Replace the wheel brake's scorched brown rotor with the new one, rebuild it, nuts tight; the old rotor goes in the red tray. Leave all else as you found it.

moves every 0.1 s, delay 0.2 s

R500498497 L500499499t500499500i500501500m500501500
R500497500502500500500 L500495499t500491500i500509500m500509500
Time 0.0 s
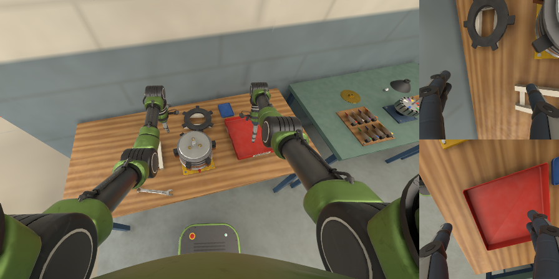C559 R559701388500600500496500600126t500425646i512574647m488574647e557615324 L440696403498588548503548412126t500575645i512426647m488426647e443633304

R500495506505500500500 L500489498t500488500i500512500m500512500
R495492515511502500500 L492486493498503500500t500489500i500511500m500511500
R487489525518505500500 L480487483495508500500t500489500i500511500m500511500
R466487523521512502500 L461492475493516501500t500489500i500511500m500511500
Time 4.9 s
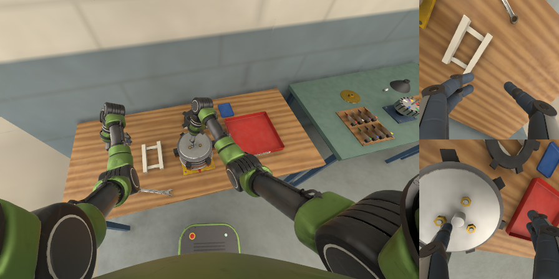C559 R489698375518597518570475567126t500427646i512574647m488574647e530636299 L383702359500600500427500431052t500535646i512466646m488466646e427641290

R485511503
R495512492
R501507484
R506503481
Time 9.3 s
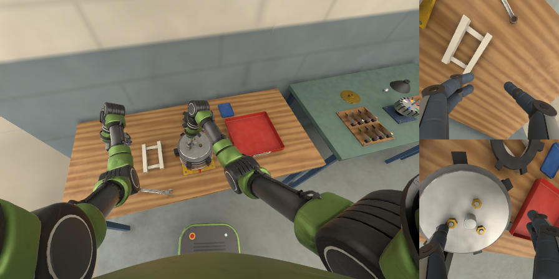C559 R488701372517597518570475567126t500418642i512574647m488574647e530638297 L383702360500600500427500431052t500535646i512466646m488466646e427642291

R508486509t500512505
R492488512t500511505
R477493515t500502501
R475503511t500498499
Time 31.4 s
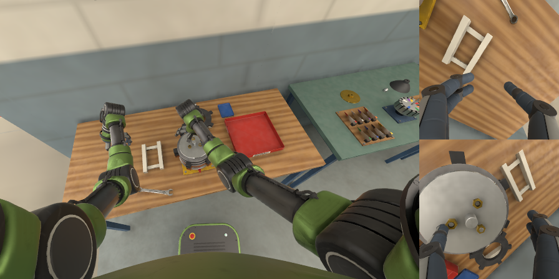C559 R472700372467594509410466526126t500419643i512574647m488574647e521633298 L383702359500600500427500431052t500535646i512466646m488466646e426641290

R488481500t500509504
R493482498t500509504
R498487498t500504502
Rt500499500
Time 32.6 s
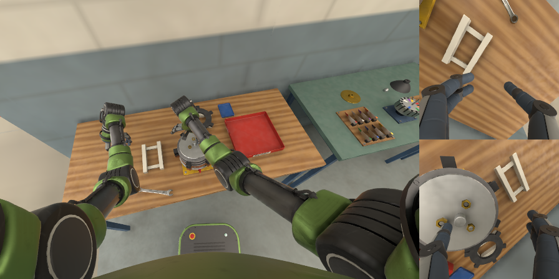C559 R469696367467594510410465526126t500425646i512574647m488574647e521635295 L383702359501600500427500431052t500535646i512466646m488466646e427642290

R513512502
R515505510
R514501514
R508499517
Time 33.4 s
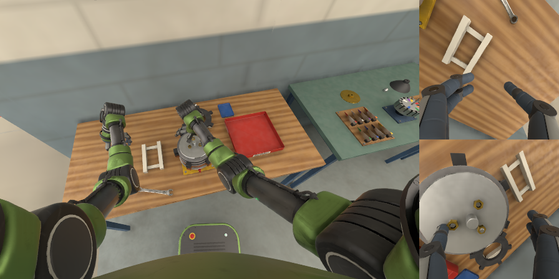C559 R473700372467594509410466526126t500420643i512574647m488574647e522634298 L383702359500600500427500431052t500535646i512466646m488466646e426642291

R487484502t500509504
R491481490t500511505
R496486473t500509503
R501498467t500502501
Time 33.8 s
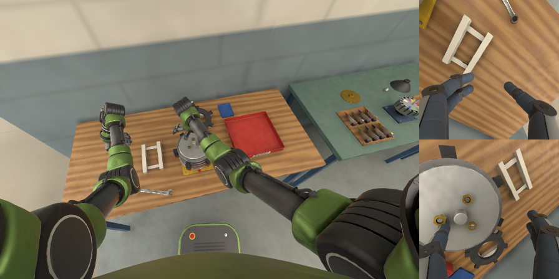C559 R469696372467594510410465525126t500428647i512574647m488574647e520631299 L383702359501600500427500431052t500535646i512466646m488466646e427642290

R505511475t500497499
R509515491
R513512503t500497499
R514505510t500498499
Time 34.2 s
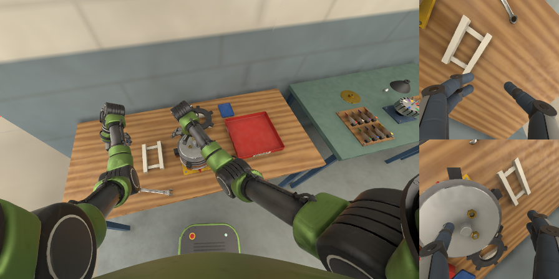C559 R470698366467594510410465526126t500427646i512574647m488574647e522637294 L383701360500600500427500431052t500535646i512466646m488466646e427642291

R513500513
R508498517
R501498519
R493498517
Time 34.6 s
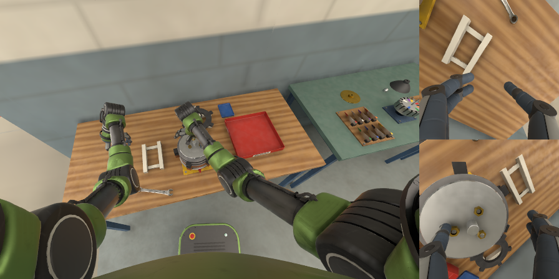C559 R474699369467594509410466527126t500422644i512574647m488574647e524636296 L383702360501600500427500431052t500535646i512466646m488466646e427642291

R487499511t500506503
R485493505
R487484501t500509504
R491481490t500511505
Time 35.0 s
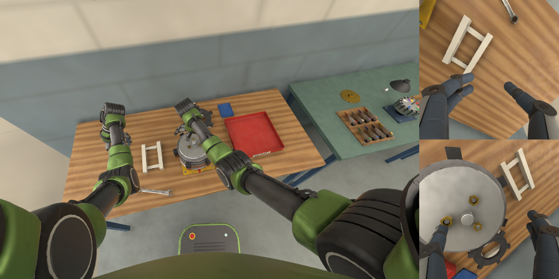C559 R471699373467594510410466526126t500419643i512574647m488574647e520632299 L383702359500600500427500431052t500535646i512466646m488466646e426641290

R496486473t500508503
R501498468t500501500
R504511475t500497499
R508515491
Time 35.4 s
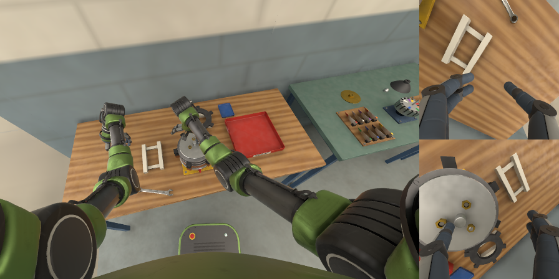C559 R469695368467594510410466526126t500429647i512574647m488574647e522635295 L383702359501600500427500431052t500535646i512466646m488466646e427642290

R513512503t500497499
R515505510
R513501514
R508499516
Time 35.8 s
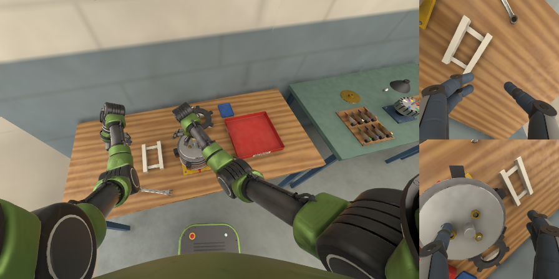C559 R472699367467594509410466526126t500424645i512574647m488574647e523637294 L383702359500600500427500431052t500535646i512466646m488466646e427641291

R500498517
R493498515t500505502
R486498509t500506503
R485493504t500508503
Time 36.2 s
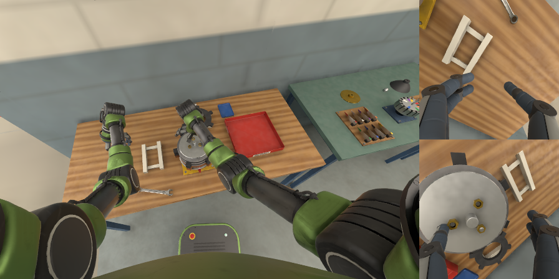C559 R473699372467594509410466526126t500420643i512574647m488574647e522634298 L383702359500600500427500431052t500535646i512466646m488466646e426642291

R487485501t500509504
R492482498t500508503
R497485498
R500491499t500498499
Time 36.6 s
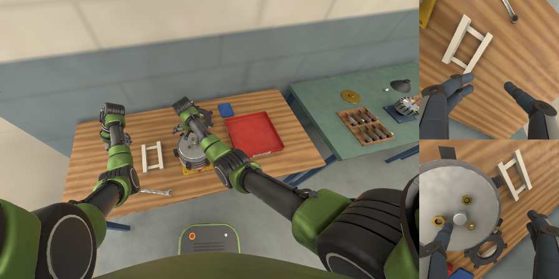C559 R469696373467594510410466525126t500429647i512574647m488574647e520631299 L383702359501600500427500431052t500535646i512466646m488466646e427642290

Rt500496499
Rt500496499
hold
R501498499
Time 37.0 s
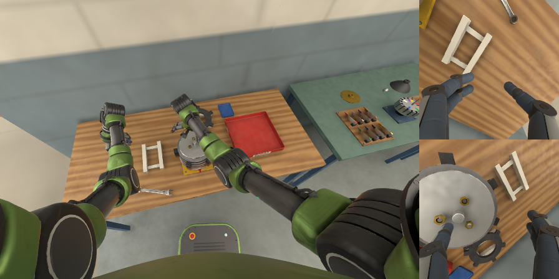C559 R469695373467594510410465526126t500425646i512574647m488574647e520631300 L383702359500600500427500431052t500535646i512466646m488466646e427642290

R501491498
R501485497500498500500
R504484494500486499500
R507487490500471499500
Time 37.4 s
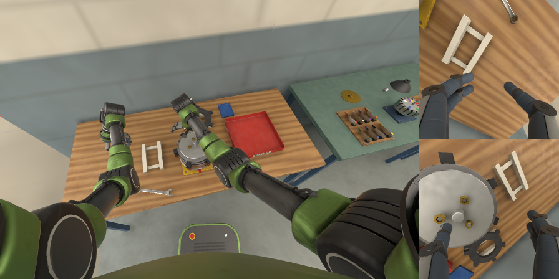C559 R469693373467594510410465525126t500425646i512574647m488574647e520631300 L383702359501600500427500431052t500535646i512466646m488466646e427642290

R509493487500458498500
R511496485500450498500
R511499483501446498500
R511500482501444498500
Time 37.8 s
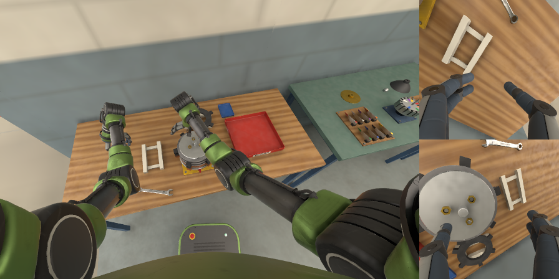C559 R471690369467594495407467484126t500425646i512574647m488574647e521633298 L383702359500600500427500431052t500535646i512466646m488466646e427642290

R511501481502444497500
R511500482502444497500
R511500482502444498500
R511500482502444498500
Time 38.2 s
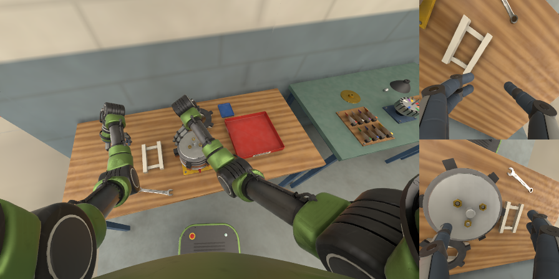C559 R474690364476595480428469438126t500425646i512574647m488574647e524638293 L383702359500600500427500431052t500535646i512466646m488466646e427642290

R510500482503444499500
R510501481503445499500
R510501481503446500500
R509502483503450500500
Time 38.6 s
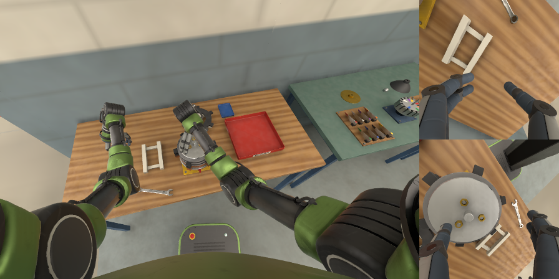C559 R477690359493596473477472407126t500425646i512574647m488574647e527643287 L383702359500600500427500431052t500535646i512466646m488466646e427642290

R508507487502463500500
R505512492501477500500
R503511496
R502507498
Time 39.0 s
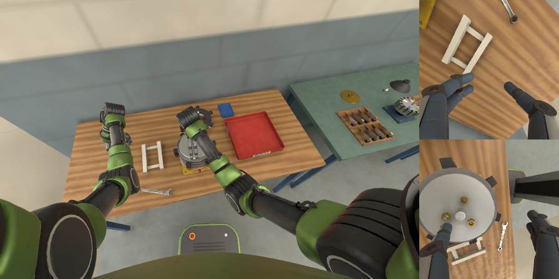C559 R480693354506597475522474406126t500425646i512574647m488574647e530646282 L383702359500600500427500431052t500535646i512466646m488466646e427642291

hold
hold
hold
hold
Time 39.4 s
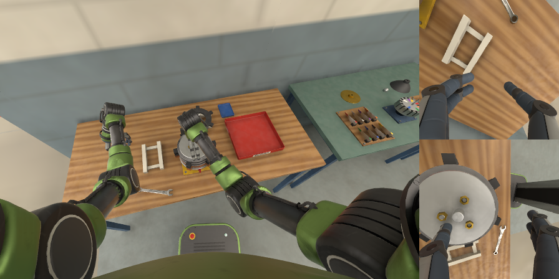C559 R480694354506597475523474406126t500425646i512574647m488574647e531647281 L383702359500600500427500431052t500535646i512466646m488466646e427642291

R502505499
R504510502
R516511509
R526510516
R525512515
R514515511
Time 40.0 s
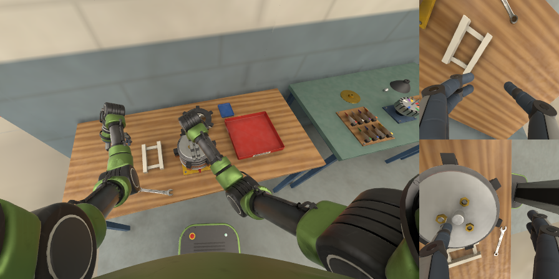C559 R482697356506597475523474406126t500425646i512574647m488574647e532647282 L383702359501600500427500431052t500535646i512466646m488466646e427642291

R499512508
R488507507
R483502504
R482500499
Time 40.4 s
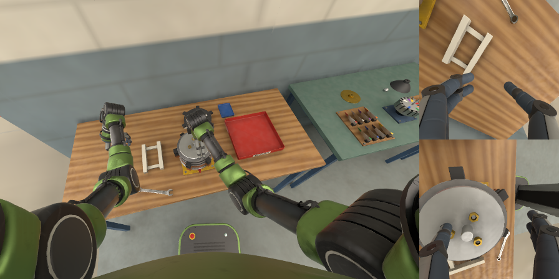C559 R486701360506596474523474406126t500425646i512574647m488574647e531646284 L383702359500600500427500431052t500535646i512466646m488466646e427642290

R483500492
R486500486
R494500481t500505502
R501499480t500507502
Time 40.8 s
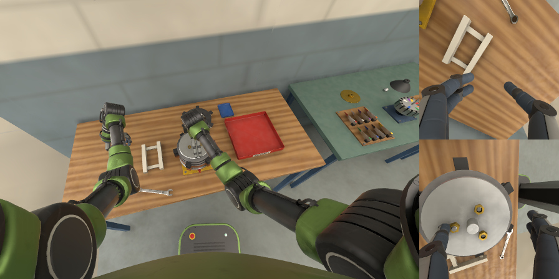C559 R480701360506597475522475406126t500420644i512574647m488574647e529645285 L383702359500600500427500431052t500535646i512466646m488466646e426642290

R505493482499499500500t500508503
R508487488t500509503
R518488501t500507503
R526493513t500501501
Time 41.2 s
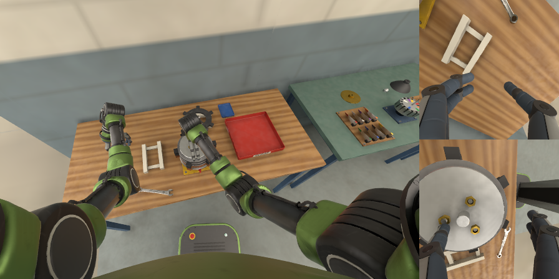C559 R481700355506597476524475406126t500426645i512574647m488574647e531647281 L383702359501600500427500431052t500535646i512466646m488466646e427642291

R524505515t500497500
R513512511t500497499
R498512507t500498499
R488507506
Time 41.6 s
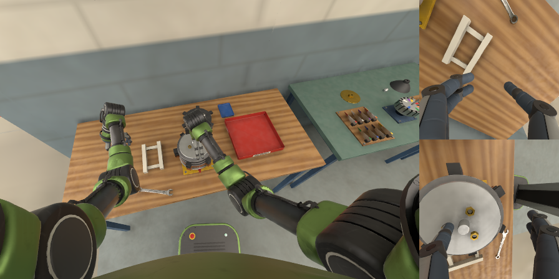C559 R486699359506597475523474406126t500426646i512574647m488574647e533647283 L383702359500600500427500431052t500535646i512466646m488466646e427641291

R483502504
R482500499
R483500492
R487501486
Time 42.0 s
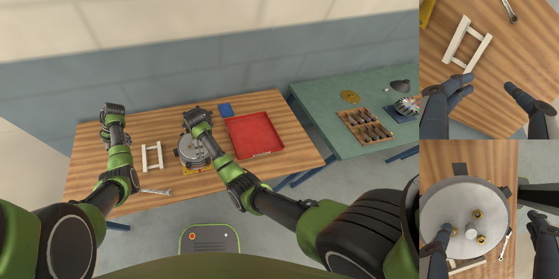C559 R482701361506597475522474406126t500423644i512574647m488574647e530645285 L383702359500600500427500431052t500535646i512466646m488466646e426642291

R494501481t500504502
R501500480t500506503
R504493482t500508504
R508487488t500509504
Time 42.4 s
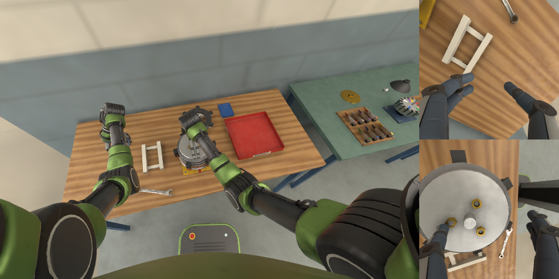C559 R479701358506597476523476406126t500419643i512574647m488574647e530646283 L383702359501600500427500431052t500535646i512466646m488466646e427642290

R518488500t500508503
R527493513t500502501
R524505515t500498499
R513512511t500497499
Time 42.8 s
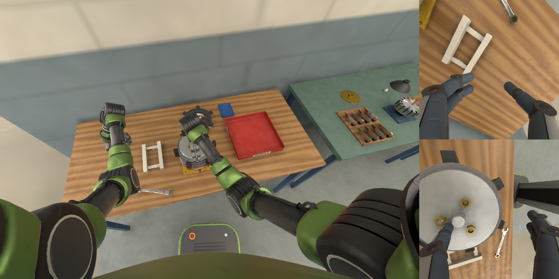C559 R483698357506597475524475406126t500428647i512574647m488574647e532647282 L383701360500600500427500431052t500535646i512466646m488466646e427642291

R498512507
R489507506
R483502504
R482500499t500499499
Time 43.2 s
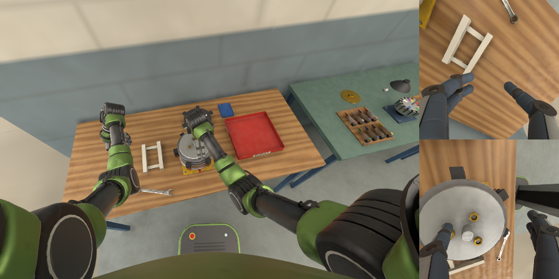C559 R486701360506597475523474406126t500425646i512574647m488574647e532646284 L383702359500600500427500431052t500535646i512466646m488466646e427642290

R483500492
R486500486
R494501481t500505502
R501499480t500507503
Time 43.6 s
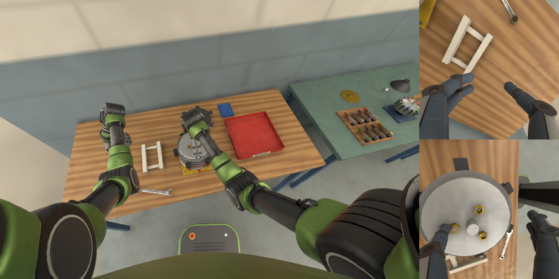C559 R480701360506597475522475406126t500420643i512574647m488574647e529645285 L383702359500600500427500431052t500535646i512466646m488466646e426642290

R504493482t500509504
R505487487t500510505
R504487492t500508504
Rt500501501
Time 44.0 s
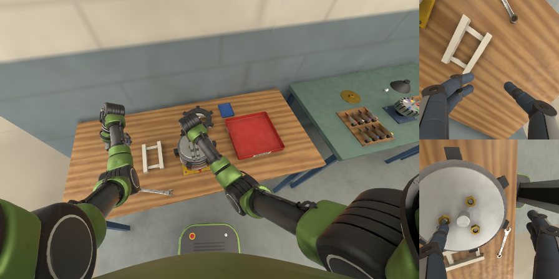C559 R480700356506597476524475406126t500424645i512574647m488574647e531647281 L383702359501600500427500431052t500535646i512466646m488466646e427642291

Rt500498499
Rt500497499
Rt500498499
hold
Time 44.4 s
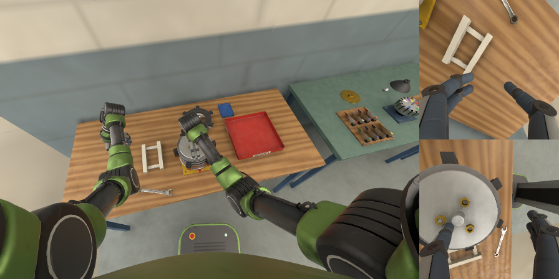C559 R480697355506597475524474406126t500426646i512574647m488574647e531647281 L383702359500600500427500431052t500535646i512466646m488466646e427641290

R509500503
R522501511
R526506516
R519512513
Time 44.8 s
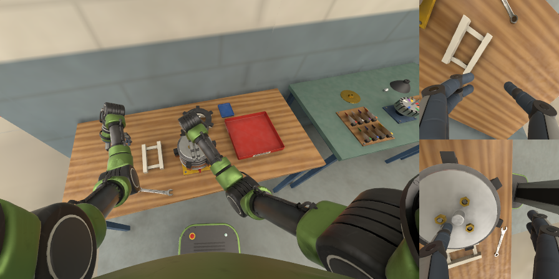C559 R481697355506597475524474406126t500425646i512574647m488574647e532647282 L383702359500600500427500431052t500535646i512466646m488466646e427642291

R506514510
R493510507
R486504505
R482500502
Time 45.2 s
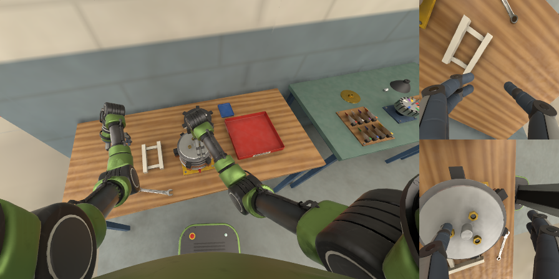C559 R486701360506597474523474406126t500425646i512574647m488574647e532646284 L383702359500600500427500431052t500535646i512466646m488466646e427642290

R482500496
R483499489
R490500483
R498500479t500506503
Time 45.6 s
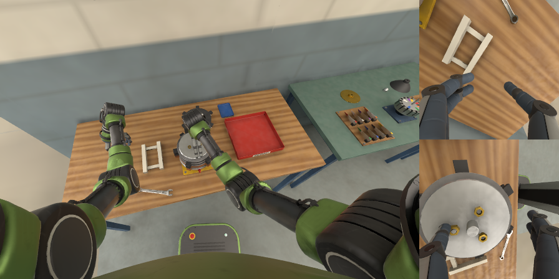C559 R480701360506597475522475406126t500420643i512574647m488574647e529644285 L383702359500600500427500431052t500535646i512466646m488466646e426642290

R503496480t500508503
R505489484t500510504
R512487494t500510504
R524490508
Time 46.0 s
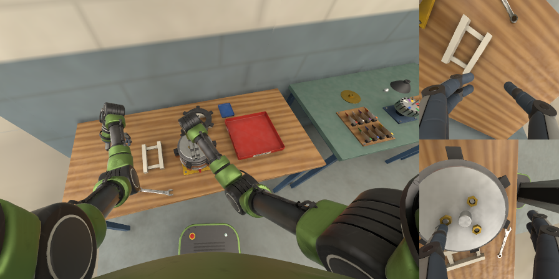C559 R480700356506597476524475406126t500423644i512574647m488574647e531647282 L383702359501600500427500431052t500535646i512466646m488466646e427642291

R527499515t500499500
R519509513t500497499
R505513509
R492510506
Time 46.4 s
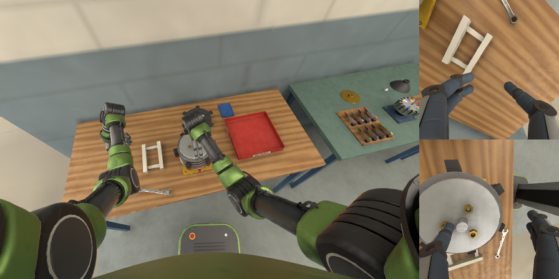C559 R486699359506597475523474406126t500427646i512574647m488574647e533647283 L383702359500600500427500431052t500535646i512466646m488466646e427641291

R486504505
R483501502
R482500496t500499500
R483500489
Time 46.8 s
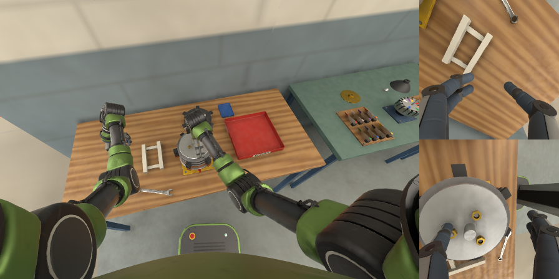C559 R483701361506597475522474406126t500424645i512574647m488574647e530645285 L383701359500600500427500431052t500535646i512466646m488466646e426642291

R489500483
R498500480t500506503
R503496480t500508503
R505488484t500510504
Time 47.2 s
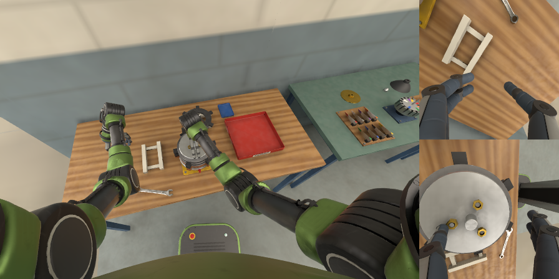C559 R479701359506597476523475406126t500419643i512574647m488574647e530645283 L383702359501600500427500431052t500535646i512466646m488466646e427642290

R513486493t500511504
R525490507t500508503
R527499514t500499500
R519510513
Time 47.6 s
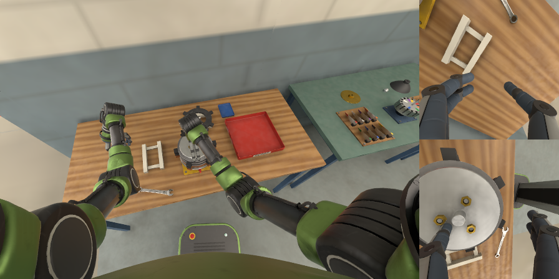C559 R481698356506597475524475406126t500428646i512574647m488574647e532647282 L383701359500600500427500431052t500535646i512466646m488466646e427642291

R505514509t500496499
R492510507
R486505505
R483501502
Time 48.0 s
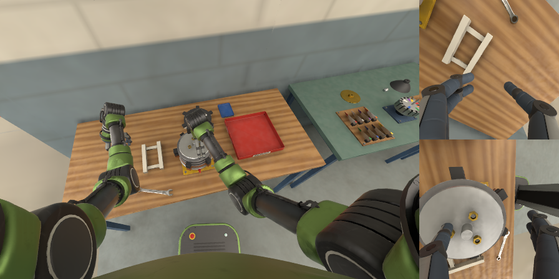C559 R486701360506597475523474406126t500425646i512574647m488574647e532646283 L383702359500600500427500431052t500535646i512466646m488466646e427642290

R482500496
R483500489
R489500483t500504501
R497500480t500507503
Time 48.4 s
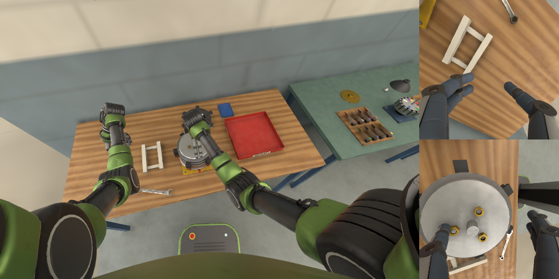C559 R480701360506597475522475406126t500420643i512574647m488574647e529644285 L383702359500600500427500431052t500535646i512466646m488466646e426642290

R503495480t500509504
R506486484t500511505
R506484488t500512505
R504487494
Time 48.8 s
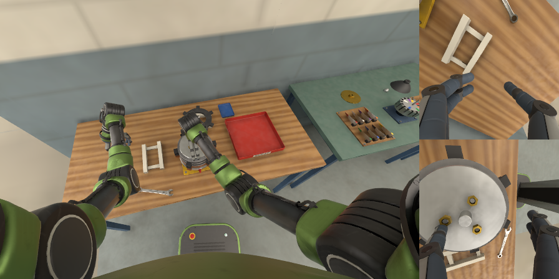C559 R480700356506597476524475406126t500420643i512574647m488574647e531647281 L383702359501600500427500431052t500535646i512466646m488466646e428642290

Rt500501500
Rt500497499
Rt500496499
Rt500497499
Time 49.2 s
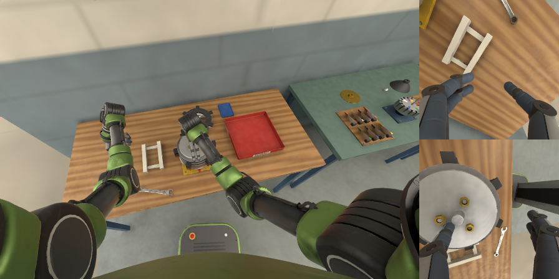C559 R480697355506597475524474406126t500428647i512574647m488574647e530647281 L383702359500600500427500431052t500535646i512466646m488466646e427642291

hold
hold
R516500508
R527503515
